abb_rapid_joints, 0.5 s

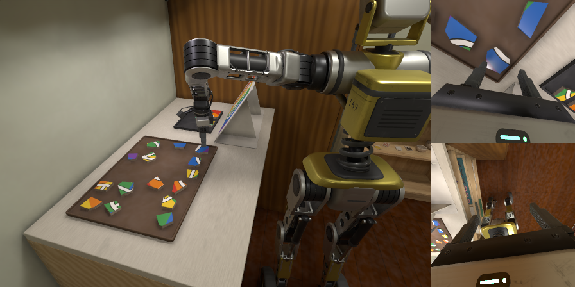R joints 110 34 -66 110 -60 115 -93, 320 -118 1258, 0 0 -100, 0 -100 0, 110. L joints 60 118 -98 116 -93 53 100, 171 525 915, 0 0 -100, 98 21 0, 68. Torso joints 485. Base. Camera -667 423 1441, 84 5 -54, 5 -100 0
T_ROB_R: MoveAbsJ [110.0,33.8,-65.9,109.9,-59.5,115.2,-93.1], vmax, fine, tool0;
T_ROB_R: g_MoveTo 110.0;
T_ROB_L: MoveAbsJ [60.4,118.1,-98.1,115.8,-92.6,53.0,99.6], vmax, fine, tool0;
T_ROB_L: g_MoveTo 67.5;
Set_torso [485.2];
Set_base [0.0,0.0,0.0];

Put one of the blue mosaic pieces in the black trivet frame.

T_ROB_R: MoveAbsJ [110.0,33.8,-65.9,110.0,-59.6,115.2,-93.1], vmax, fine, tool0;
T_ROB_L: MoveAbsJ [59.7,119.4,-100.3,116.0,-92.9,50.5,100.7], vmax, fine, tool0;
Set_base [-0.1,0.0,0.0];
